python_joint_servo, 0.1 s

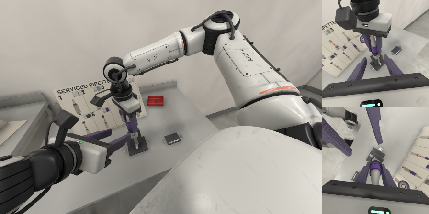R joints 117 37 -120 105 -72 73 148, 444 -172 169, 0 0 -100, 100 4 0, 41. L joints 104 26 -105 129 -132 45 -112, 399 -98 224, 40 -65 -64, -85 -52 -1, 66. Torso joints 324. Base. Head -43 41. Camera 131 -58 551, 55 -52 -66, -68 -73 0
right.servo_j([2.048, 0.642, -2.087, 1.839, -1.248, 1.278, 2.582])
right.gripper.move(0.041)
left.servo_j([1.821, 0.452, -1.830, 2.251, -2.309, 0.786, -1.961])
left.gripper.move(0.066)
torso.move(0.324)
base.move(0.000, 0.000, 0.000)
head.move(-0.752, 0.716)

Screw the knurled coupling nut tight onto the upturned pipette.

right.servo_j([2.049, 0.642, -2.088, 1.839, -1.247, 1.277, 2.600])
right.gripper.move(0.056)
head.move(-0.750, 0.716)
